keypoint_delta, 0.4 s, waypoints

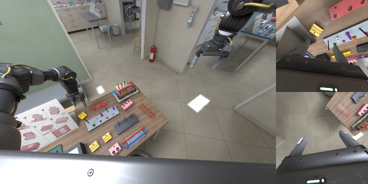R 358 306 420, 0 100 0, -100 0 4, 110. L -472 653 380, -3 97 -26, 99 -1 -14, 78. Base. Camera 1621, 0 78 62, 100 0 0

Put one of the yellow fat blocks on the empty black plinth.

R500500499 L485572491455499468489498537 B500500500
